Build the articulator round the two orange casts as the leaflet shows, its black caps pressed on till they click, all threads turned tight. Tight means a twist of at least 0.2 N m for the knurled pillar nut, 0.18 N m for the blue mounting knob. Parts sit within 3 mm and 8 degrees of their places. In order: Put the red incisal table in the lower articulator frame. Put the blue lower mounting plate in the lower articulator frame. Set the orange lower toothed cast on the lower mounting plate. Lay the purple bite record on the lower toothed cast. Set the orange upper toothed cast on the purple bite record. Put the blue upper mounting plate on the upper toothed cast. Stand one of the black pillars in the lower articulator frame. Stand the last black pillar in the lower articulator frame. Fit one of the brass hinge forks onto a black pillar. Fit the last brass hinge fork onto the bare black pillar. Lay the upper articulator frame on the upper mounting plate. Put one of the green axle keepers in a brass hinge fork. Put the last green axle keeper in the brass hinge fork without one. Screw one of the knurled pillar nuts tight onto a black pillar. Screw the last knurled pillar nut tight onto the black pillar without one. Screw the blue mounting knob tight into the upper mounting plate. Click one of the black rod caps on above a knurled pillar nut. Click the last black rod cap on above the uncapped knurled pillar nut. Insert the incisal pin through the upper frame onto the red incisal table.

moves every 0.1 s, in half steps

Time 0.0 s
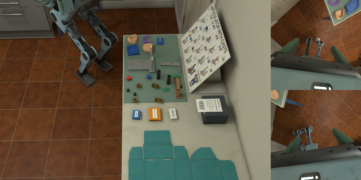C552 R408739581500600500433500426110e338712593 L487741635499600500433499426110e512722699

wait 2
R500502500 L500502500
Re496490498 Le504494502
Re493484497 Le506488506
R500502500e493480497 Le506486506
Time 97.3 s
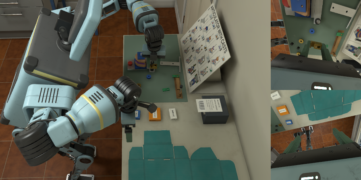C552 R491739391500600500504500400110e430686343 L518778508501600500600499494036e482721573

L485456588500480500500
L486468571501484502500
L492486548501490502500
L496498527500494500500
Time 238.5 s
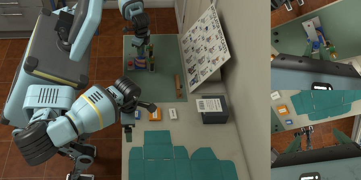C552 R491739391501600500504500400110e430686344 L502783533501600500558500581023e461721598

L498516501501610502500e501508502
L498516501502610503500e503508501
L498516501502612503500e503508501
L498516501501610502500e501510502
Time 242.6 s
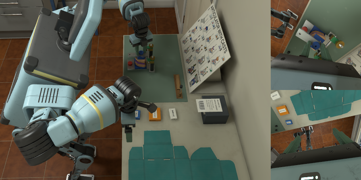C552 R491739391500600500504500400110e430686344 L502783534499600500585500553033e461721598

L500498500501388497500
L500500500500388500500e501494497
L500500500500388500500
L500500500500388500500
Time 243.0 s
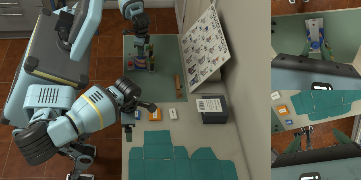C552 R491739391500600500504500400110e430686344 L502783534499600500517500599033e460719598

L499500498500388500500e499490498
L500500500500388500500
L500500500502388499500
L500500500502388499500e497488499
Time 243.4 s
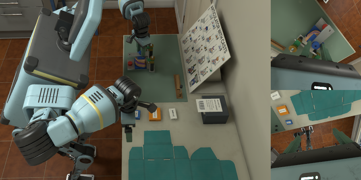C552 R491739391500600500504500400110e430686344 L502783533499600500446500584033e460718597

L500500500499390498500
L500500500499392498500
L500500500500412500500e499492498
L500500500500436500467
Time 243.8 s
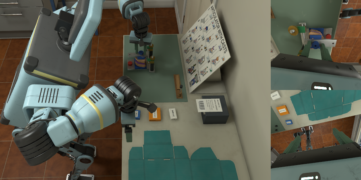C552 R491739391500600500504500400110e430686344 L502783533500600499402500518033e460716597

L500500500500466500500
hold
hold
hold
L498508501
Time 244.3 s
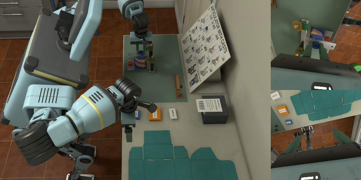C552 R491739391500600500504500400110e430686344 L502783533500600499400500497023e460716597

L498516501500504500500
L498516501501522502500
L498516501501548502500
L498516501501578502500e503508501
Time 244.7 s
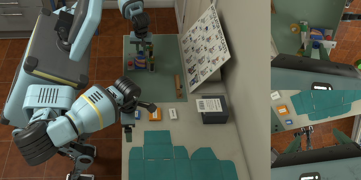C552 R491739391501600500504500400110e430686344 L502783533500600500401500515023e460716597

L498516501501602502500e503508501
L498516501501612502500e503508501
L498516501501614502500e504512500
L498516501501614502500e504516502
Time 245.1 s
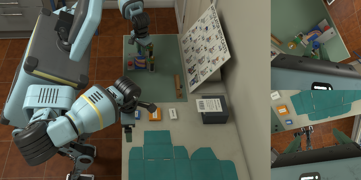C552 R491739391500600500504500400110e430686344 L502783533500600500441500581023e460717597

L497516502501614502500e504514500
L497516502502614503500e504510500
L498516501502614503500e506512498
L498516501499614503500e504514500
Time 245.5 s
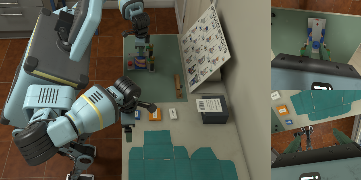C552 R491739391500600500504500400110e430686344 L502783533500600500522500598023e461719597

L497516502499614503500e503514501
L497516502501614502500e503514501
L497516502502614503500e504512500
L498516501502614503500e502512503
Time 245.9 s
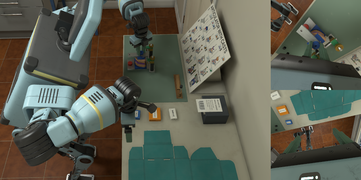C552 R491739391500600500504500400110e430686344 L502783533501600500587499549023e460721598

L499516503501614502500e503512501
L499516503501612502500e501510502
L499516503501614502500e501510502
L498516501501614502500e503512501
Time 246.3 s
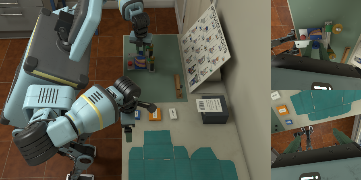C552 R491739391501600500504500400110e430686344 L502783533501600500597499477023e460722598

L498516501501614502500e503512501
L499516503501614502500e501512502
L499516503501614502500e501512502
L498516501501614502500e503514501
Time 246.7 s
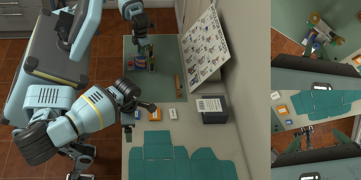C552 R491739391500600500504500400110e430686344 L502783533501600499547499412023e460723599

L498516501503614501500e503512501
L498516501501612502500e501508502
L499516503501610502500e503510498
L498516501501590502500e501510502
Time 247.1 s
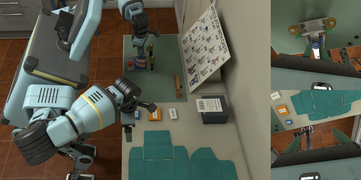C552 R491739391501600500504500400110e430686344 L502783533501600499456500410023e460724599

L498514501501566502500
L498508501501536502500
L498500501
hold
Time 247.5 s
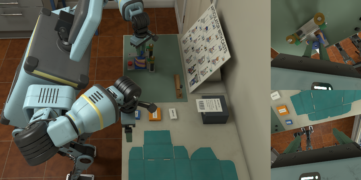C552 R491739391500600500504500400110e430686344 L502783533501600499431500427023e460725599

L498500501
hold
hold
L498500501501500502510
hold
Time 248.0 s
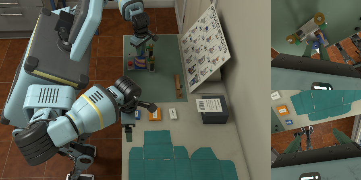C552 R491739391500600500504500400110e430686344 L502783533500600499431500427031e461725599

hold
hold
L502500499500488500500
L500500500500466500500
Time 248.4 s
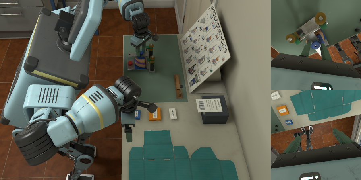C552 R491739391500600500504500400110e430686344 L502783533500600499437500423033e461725599

L500500500500438500500
L500500500500410500500e501492497
L500500500500394500500
L500500500499388498500
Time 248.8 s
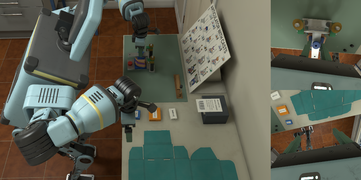C552 R491739391500600500504500400110e430686344 L502783533500600500490500401033e461724599

L500500500501388497500e499490498
L501500502500388500500
L500500500500388500500
L500500500500388500500e501490497
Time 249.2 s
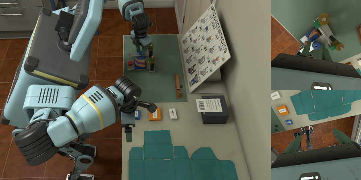C552 R491739391500600500504500400110e430686344 L502783533500600500575500434033e461723598

L500500500499388498500
L500500500499388498500
L500500500500388500500e501492497
L500500500500388500500
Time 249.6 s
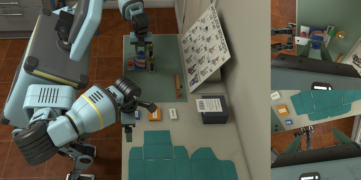C552 R491739391500600500504500400110e430686344 L502783534500600500599500513033e461721598

L500500500502388499500
L500500500500390500500e499490498
L500500500499388498500
L500500500501388497500
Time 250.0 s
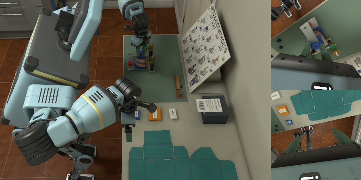C552 R491739391500600500504500400110e430686344 L502783534500600500556500583033e460719598

L500500500500388500500e499492498
L500500500500388500500
L500500500500390500500
L500500500500390500500e497488499
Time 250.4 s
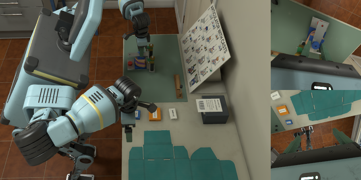C552 R491739391500600500504500400110e430686344 L502783533499600500476500597033e460718597

L500500500500388500500
L500500500502388499500
L500500500502388499500e499492498
L500500500499388498500
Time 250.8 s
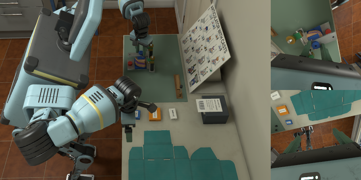C552 R491739391500600500504500400110e430686344 L502783534500600500411500546033e460716597

L499500498499400498500e496486498
L500500500500424500500
L500500500500452500467
L500500500500478500500
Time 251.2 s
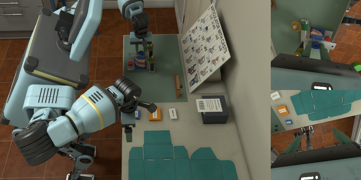C552 R491739391500600500504500400110e430686344 L502783533500600499400500498023e459714597

hold
hold
L498504501
L498512501
L498516501501514502500
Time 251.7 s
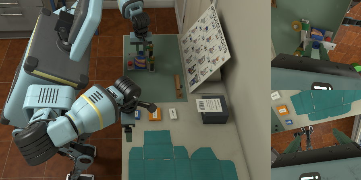C552 R491739391501600500504500400110e430686344 L502783533500600499400500498023e459714597

L498516501501536502500
L498516501501564502500
L498516501501590502500e504510500
L498516501499608503500e503508501
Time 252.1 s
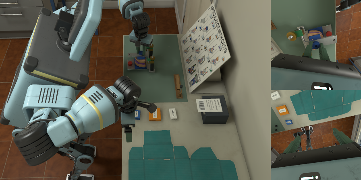C552 R491739391500600500504500400110e430686344 L502783533500600500413500550023e460715597

L498516501499612503500
L497516502501614502500
L497516502501614502500
L497516502501614502500e503510501
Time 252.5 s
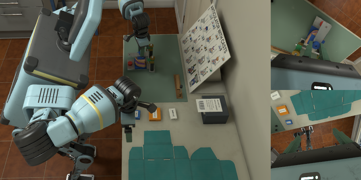C552 R491739391500600500504500400110e430686344 L502783533500600500480500598023e460718597

L497516502501614502500e503506498
L497516502502614503500e504510500
L497516502502612503500e506514498
L497516502501612502500e503512501
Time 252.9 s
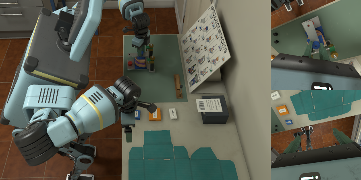C552 R491739391500600500504500400110e430686344 L502783533501600500559499580023e460719597

L497516502501614502500e503512501
L498516504502614503500e504512500
L498516504502614503500e504514500
L498516504501614502500e501512502
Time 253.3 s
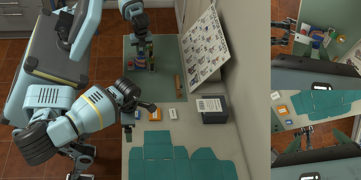C552 R491739391501600500504500400110e430686344 L502783533501600500600499509023e461720598

L499516503501614502500e501510502
L499516503502614503500
L498516501502612503500
L499516503501612502500e501512502
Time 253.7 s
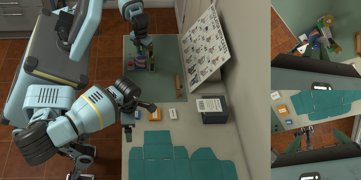C552 R491739391500600500504500400110e430686344 L502783533501600500580499439023e461722598

L499516503501614502500e499508503
L498516501501614502500e501510502
L498516501501614502500e503514501
L499516503502612503500e504514500
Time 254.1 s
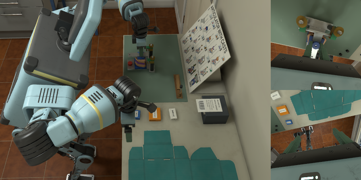C552 R491739391501600500504500400110e430686344 L502783533501600499507499400023e460723599

L499516503502614503500e503510501
L498516501501602502500e501510502
L498516501501578502500e501508502
L498510501501550502500
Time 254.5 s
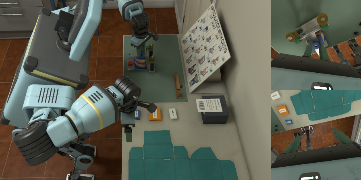C552 R491739391501600500504500400110e430686344 L502783533501600499436500423023e461724599

L498502501501522502500
L498500501501506502500
L498498501
hold
hold
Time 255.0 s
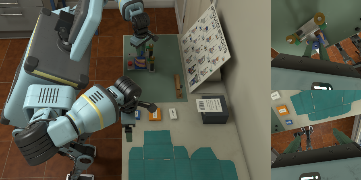C552 R491739391500600500504500400110e430686344 L502783533500600499432500427023e461724599

L498500501500500500510
hold
hold
hold
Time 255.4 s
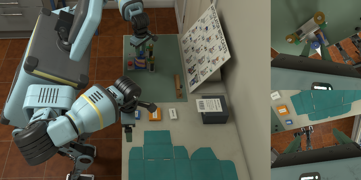C552 R491739391500600500504500400110e430686344 L502783533501600499432500427033e460724599

L503500501500488500500
L502500499500466500500
L500500500500438500500
L500500500500410500500e499488498
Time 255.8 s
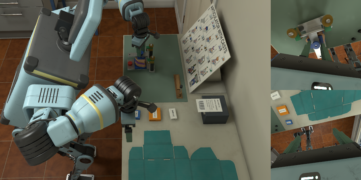C552 R491739391500600500504500400110e430686344 L502783533500600500453500412033e461724599

L500500500500394500500
L500500500500390500500
L500500500500388500500
L500500500499388498500e497488499
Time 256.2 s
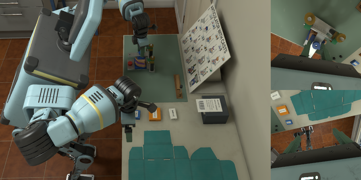C552 R491739391500600500504500400110e430686344 L502783534500600500532500405033e461723598

L500500500499388498500
L500500500500388500500
L500500500500388500500e501492497
L500500500500388500500
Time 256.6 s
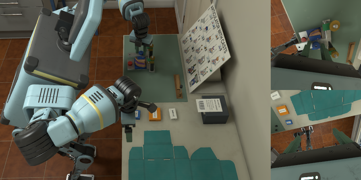C552 R491739391500600500504500400110e430686344 L502783534500600500596500471033e461721598

L498500501500388500500
L500500500501388497500e499490498
L500500500501388497500
L499500498500388500500
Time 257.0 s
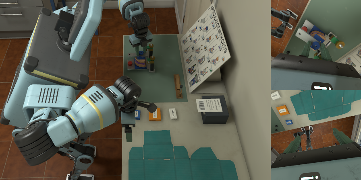C552 R491739391500600500504500400110e430686344 L502783533500600501585500553033e460719598

L500502500500388500500e501492497
L500500500499388498500
L500500500499388498500
L500500500500390500500e499490498
